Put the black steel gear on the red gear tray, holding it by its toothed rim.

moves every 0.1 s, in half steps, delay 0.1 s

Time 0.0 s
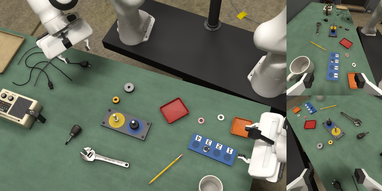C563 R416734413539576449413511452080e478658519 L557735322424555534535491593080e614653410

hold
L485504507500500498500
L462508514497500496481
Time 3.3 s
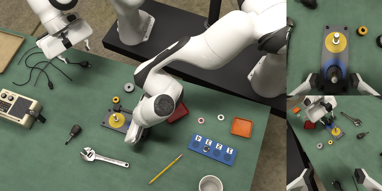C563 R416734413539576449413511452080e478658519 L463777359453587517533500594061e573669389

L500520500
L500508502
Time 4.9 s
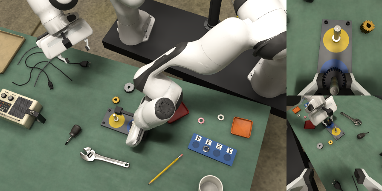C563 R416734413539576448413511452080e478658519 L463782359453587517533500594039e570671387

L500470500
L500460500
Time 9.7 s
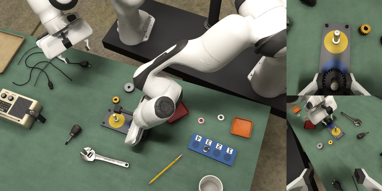C563 R416734413539576448413511452080e478658519 L463779359452586517533500594039e572670388

L500470500
L500468500
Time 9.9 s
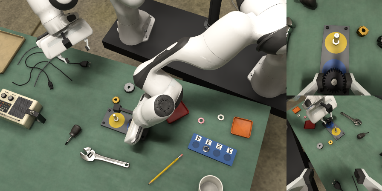C563 R416734413539576448413511452080e478658519 L463776359452586517533500594039e573668389

L500466500
L504462499
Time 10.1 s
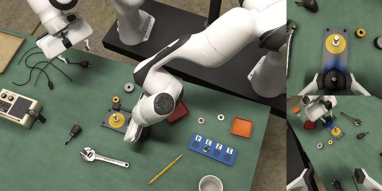C563 R416734413539576448413511452080e478658519 L463772359452586517533500594039e574667391

L517460505
L537464514
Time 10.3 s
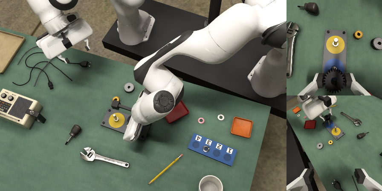C563 R416734413539576448413511452080e478658519 L463768359452586517533500594039e576666392

L557476525
L572492531
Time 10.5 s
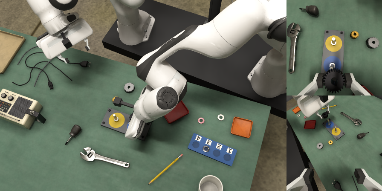C563 R416734413539576449413512452080e478658519 L467764361452586517533500594039e580663395

L583510535
L589526536
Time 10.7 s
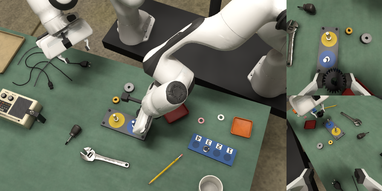C563 R416734413539576449413512452080e478658519 L474763364452586517533500594039e585659400

L587538539
L581548536
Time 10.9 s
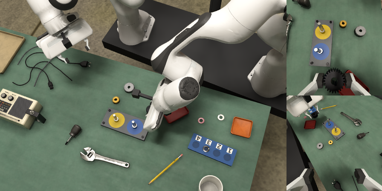C563 R416734413539576449413512452080e478658519 L484765368451586517533500594039e590657404

L572556531
L559560527
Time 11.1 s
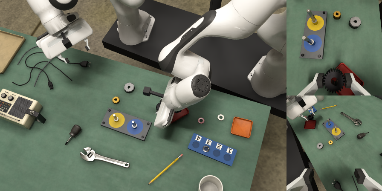C563 R416734413539576448413512452080e478658519 L493770372451586517533500594039e593656408

L539552518
L524540510
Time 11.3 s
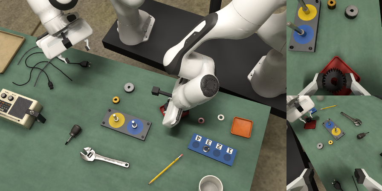C563 R416734413539576448413512452080e478658519 L500776375452586517533500594039e593656408

L511524504
hold
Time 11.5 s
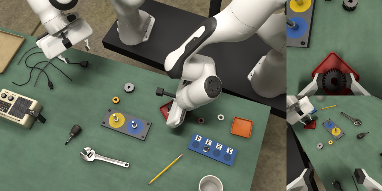C563 R416734413539576448413511452080e478658519 L502781376452586517533500594039e591656407

hold
hold
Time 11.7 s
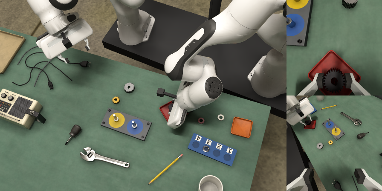C563 R416734413539576448413511452080e478658519 L503782376452586517533500594039e591656406

L504516499
L506530499
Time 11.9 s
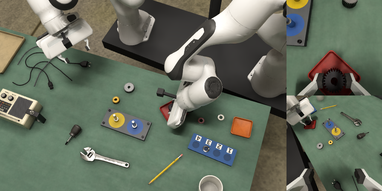C563 R416734413539576448413511452080e478658519 L503782376452586517533500594039e591656406

L504530499
L502518500
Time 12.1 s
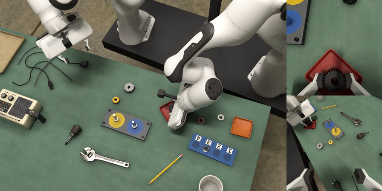C563 R416734413539576448413511452080e478658519 L503785376452586517533500594039e588657404

hold
L500502500
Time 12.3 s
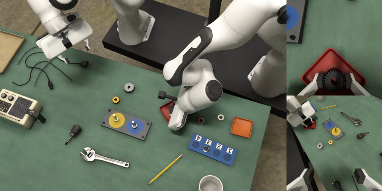C563 R416734413539576448413511452080e478658519 L503787376452586517533500594039e587658403

hold
hold
L500500500
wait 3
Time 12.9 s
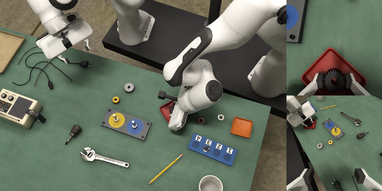C563 R416734413539576448413511452080e478658519 L504787376452586517533500594039e587658403

L500500500500500500510
L500500500500500500508
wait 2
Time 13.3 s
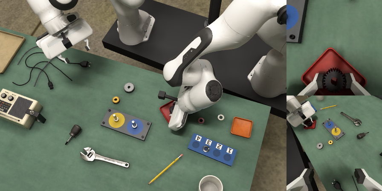C563 R416734413539576448413511452080e478658519 L504787376452586517533500594044e587658403

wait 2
L500494500
L500478500
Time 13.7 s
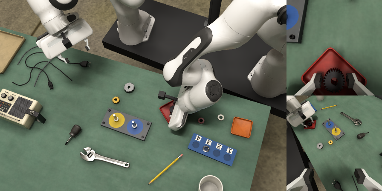C563 R416734413539576448413511452080e478658519 L504787376452586517533500594047e587658403

L504458499500500500533
L512440496
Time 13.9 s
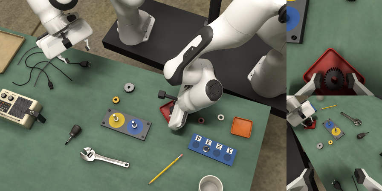C563 R416734413539576449413511452080e478658519 L503785376452586517533500594047e589657404

L521430493
L531430489
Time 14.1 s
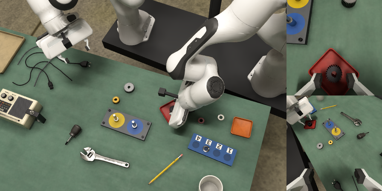C563 R416734413539576449413512452080e478658519 L505779375452586517533500594047e594655409

L535436488
L536446486
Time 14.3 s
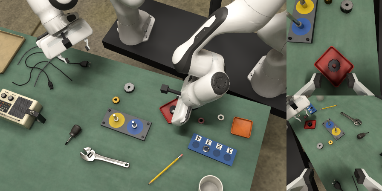C563 R416734413539576448413512452080e478658519 L508771374452586517533500594057e602653416

L533462489
L517482493
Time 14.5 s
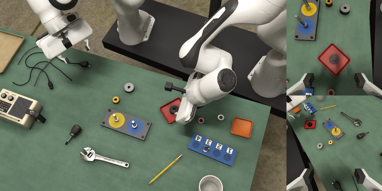C563 R416734413539576448413512452080e478658519 L512765373452586517533500594080e608653421

hold
L498502500
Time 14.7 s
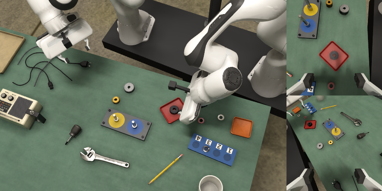C563 R416734413539576448413511452080e478658519 L514763372452586517533500594080e611653424

hold
L500500500
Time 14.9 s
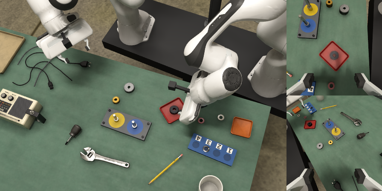C563 R416734413539576449413511452080e478658519 L514763372452586517533500594080e611653424

hold
hold
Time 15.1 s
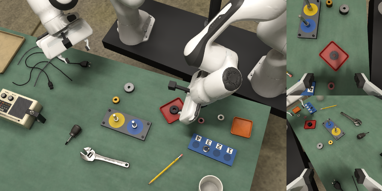C563 R416734413539576449413511452080e478658519 L514763372452586517533500594080e611653424

hold
hold
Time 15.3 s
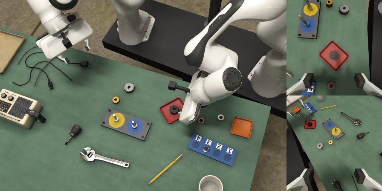C563 R416734413539576448413511452080e478658519 L514763372452586517533500594080e611653424

hold
hold
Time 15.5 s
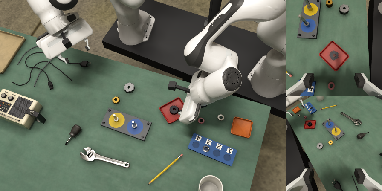C563 R416734413539576448413511452080e478658519 L514763372452586517533500594080e611653424

done
